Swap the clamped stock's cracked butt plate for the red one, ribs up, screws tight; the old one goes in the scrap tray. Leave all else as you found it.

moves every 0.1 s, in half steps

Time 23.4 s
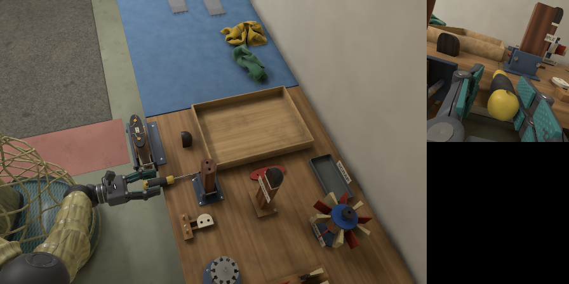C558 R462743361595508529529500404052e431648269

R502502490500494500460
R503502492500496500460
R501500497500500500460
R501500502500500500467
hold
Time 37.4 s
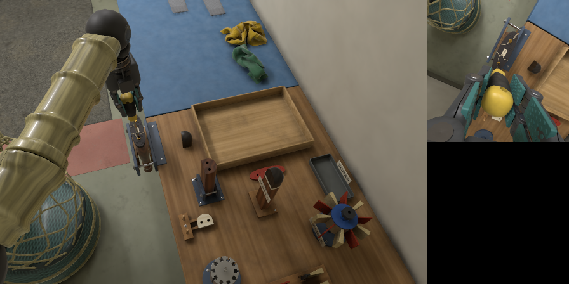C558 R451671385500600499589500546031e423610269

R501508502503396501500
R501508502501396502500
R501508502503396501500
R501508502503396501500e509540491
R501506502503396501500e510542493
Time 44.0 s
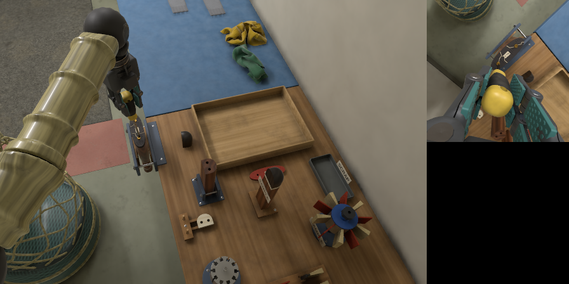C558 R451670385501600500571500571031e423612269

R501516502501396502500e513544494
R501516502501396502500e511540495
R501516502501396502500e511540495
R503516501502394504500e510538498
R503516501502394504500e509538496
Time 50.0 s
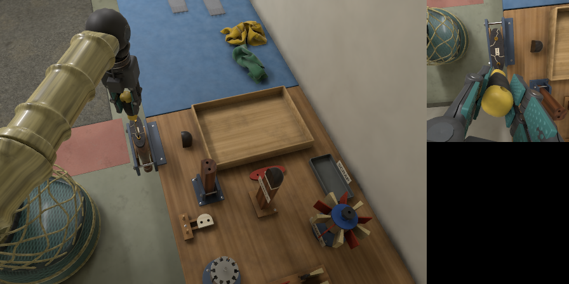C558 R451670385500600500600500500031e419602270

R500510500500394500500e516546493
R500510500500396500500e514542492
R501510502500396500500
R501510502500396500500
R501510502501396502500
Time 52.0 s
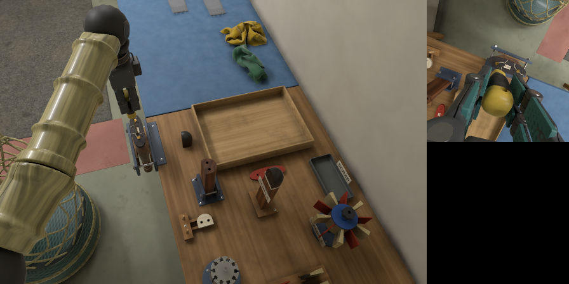C558 R451668385500600500463500593031e425619269

R498500501500602500500e492474502
R496500502500602500500
R496500500500602500500
R498500501500604500500e489470501
R498500501500604500500
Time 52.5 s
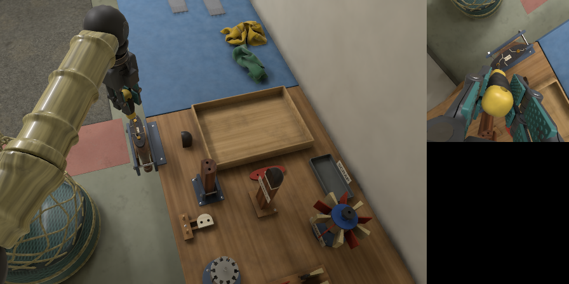C558 R451669386500600500564500577031e423611269

R498500501502600499500
R500498500499568498500
R500498500500526500500
R501500502500504500500
hold
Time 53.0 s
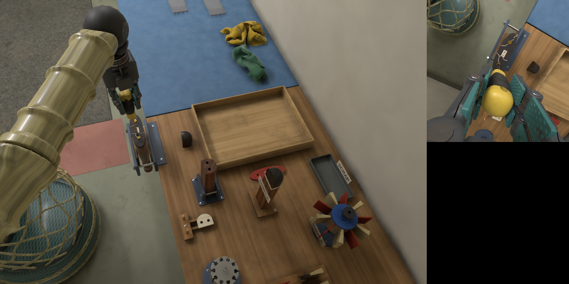C558 R451669386500600500589500545031e421606269

hold
R500500500
R501504497
R501510497e503512497
R500514500500498500500
R500512500500466500500
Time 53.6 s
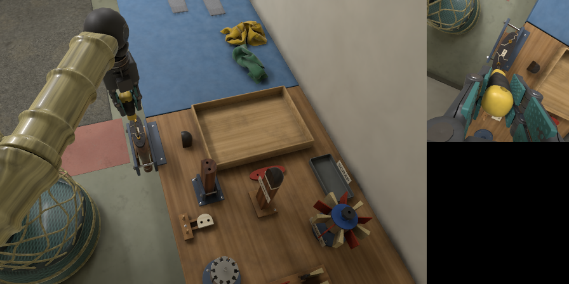C558 R451670385501600500589499546031e421607269

R503512501498424501500
R503510501499402503500
R503510501501396502500e514540496
R501510502500396500500e514540496
R503510501501396502500e513542494
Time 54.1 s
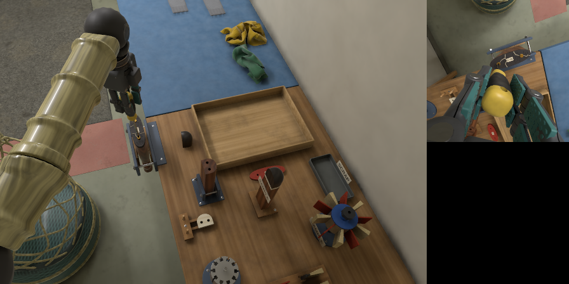C558 R451670385500600499533501594031e424614269

R503510501501396502500
R501510502503394501500
R501510502503396501500
R501510502501422502500
R501510502501464502500
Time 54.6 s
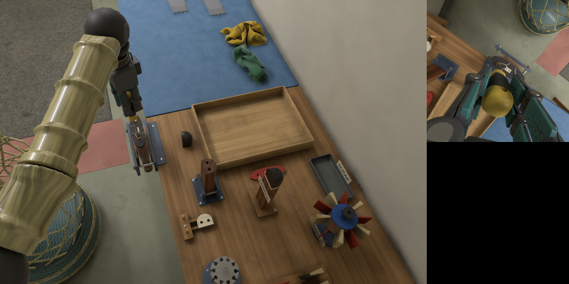C558 R452670385501600499443501582031e426621269

R499510503
hold
hold
R501508502
R501496502
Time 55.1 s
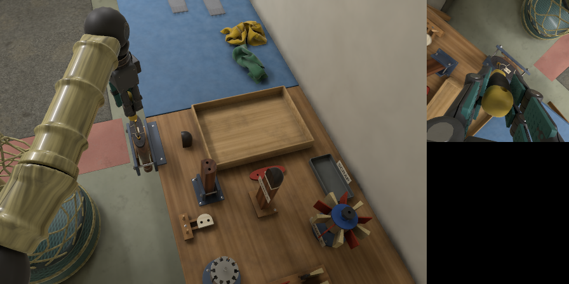C558 R452670385501600499436502577031e426621269

R501486502503506503500
R498486501503542501500e497492497
R498492501502582499500e495484498
R500498500500600500500
R500500500500602500500
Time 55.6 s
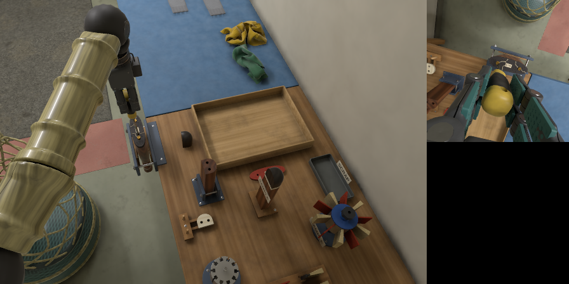C558 R452668385500600500482500598031e425617269

R500500500500602500500
R500498500502604499500e489472501
R501500502502604499500
R500500500500602500500
R500500500500602500500
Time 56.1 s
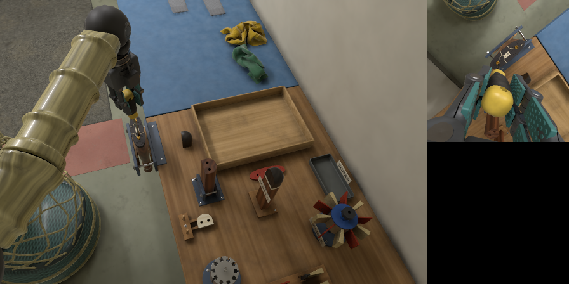C558 R452668385500600500564500577031e422608269

R498498501500602500500e489470505
R498500501500602500500
R500500500500604500500
R501500502502606499500
R501500502502608499500e485466507
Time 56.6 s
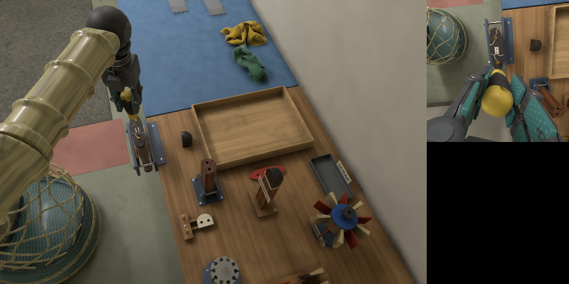C558 R452668385500600501598500479031e418599271

R500500500500608500500
R502500499500608500500
R500498500500608500500
R498498501499608498500e481460515
R498498501499606498500
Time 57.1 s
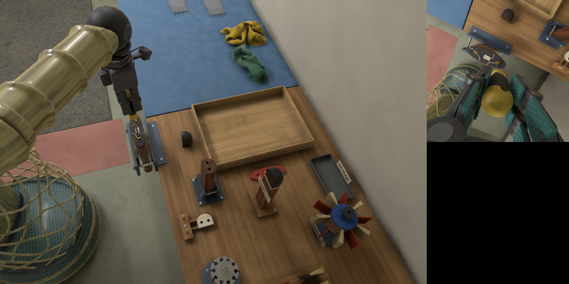C558 R452668385500600500533500406031e413588274

R500500500500606500500
R501498502500608500500
R500498500500608500500
R500500500500608500500
R500500500500610500500e471452529
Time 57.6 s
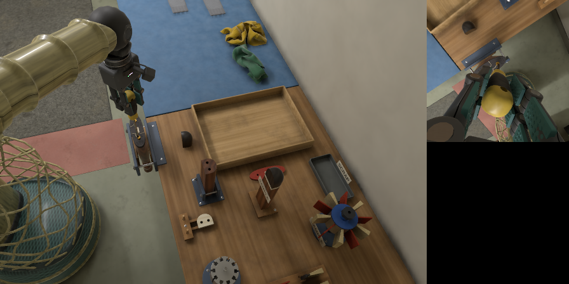C558 R452669385500600500437500422031e406575280

R500498500499592498500
R500498500499548498500
hold
hold
R501502502
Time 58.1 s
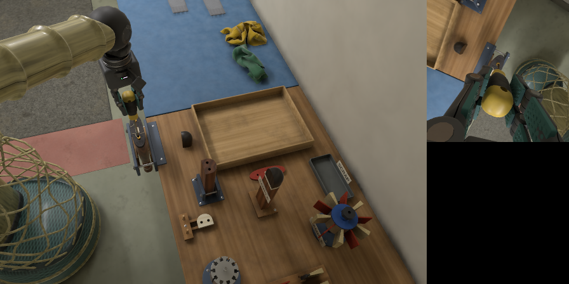C558 R452669385500600500411500455031e403569284

R500504504
R498510505
R499514503500492500500
R500514500500452500500
R500514500501410502500
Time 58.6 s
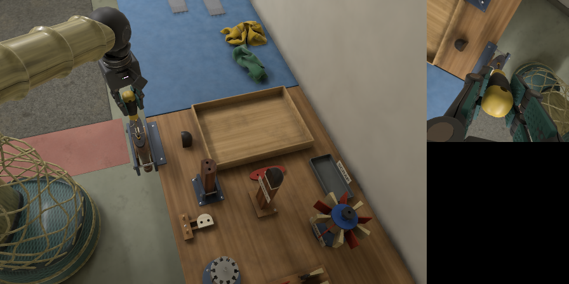C558 R452670386501600500419501442031e404571284

R501512497501392502500
R499512498501390502500e534562465
R499512498499392503500e532560470
R499512498499392503500e530556475
R501512497499390503500e528554479
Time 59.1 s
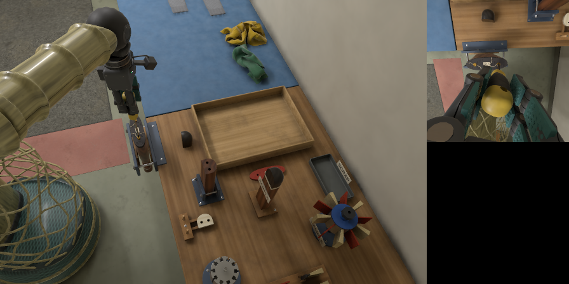C558 R452670386501600501506500400031e412585275

R499510498498390501500e525552482
R501510497498392501500
R501510497498392501500
R501510497498390501500
R501510497497392499500
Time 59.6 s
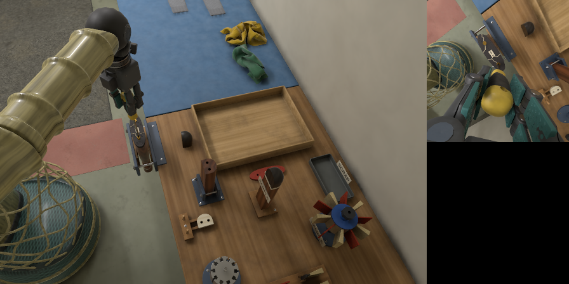C558 R452670386500600501588501453031e417597271

R501510497497394499500
R502510499499396498500
R502510499500396500500e517546490
R502510499500396500500
R502510499500396500500
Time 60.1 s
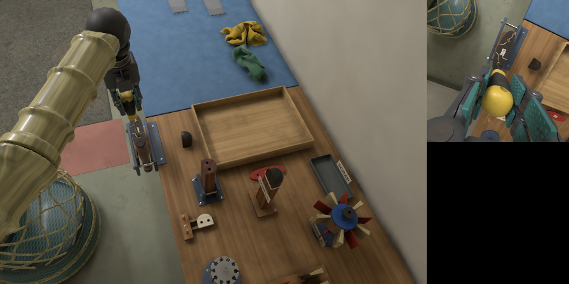C558 R451669385500600500588500547031e421607269

R500510500500396500500
R501510502500396500500
R503510501500396500500e513540494
R503510501501394502500e513542494
R502510499503394501500e510540493
